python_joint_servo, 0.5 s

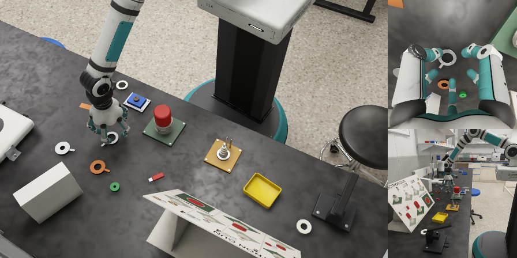R joints 11 56 87 0 38 -76, 643 -114 65, 0 0 -100, 42 91 0, 69, tips 0 -43 147, 41 -13 146, 25 34 147, -25 34 147, -40 -13 146. Torso joints 728. Base. Camera 1033 536 1153, -43 -33 -84, -60 80 -1
arm.servo_j([0.193, 0.970, 1.510, -0.002, 0.659, -1.324])
arm.gripper.move(0.069)
arm.move_thumb(0.000, -0.043, 0.147)
arm.move_index(0.041, -0.013, 0.146)
arm.move_middle(0.025, 0.034, 0.147)
arm.move_ring(-0.025, 0.034, 0.147)
arm.move_little(-0.040, -0.013, 0.146)
torso.move(0.728)
base.move(0.000, 0.000, 0.000)

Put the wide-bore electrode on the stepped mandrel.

arm.servo_j([0.207, 1.084, 1.414, -0.003, 0.642, -1.346])
arm.gripper.move(0.052)
arm.move_thumb(0.000, -0.033, 0.145)
arm.move_index(0.031, -0.010, 0.144)
arm.move_middle(0.018, 0.025, 0.144)
arm.move_ring(-0.018, 0.025, 0.144)
arm.move_little(-0.030, -0.010, 0.144)
